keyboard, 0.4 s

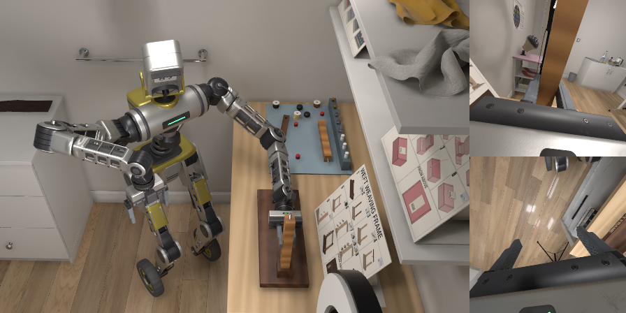R -275 1149 979, 0 100 0, 80 0 60, 110. L 170 1244 919, -1 0 -100, -100 0 1, 30. Base. Camera 1437, 0 68 73, 100 0 0

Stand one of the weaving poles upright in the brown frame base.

L> f9 w1 x30
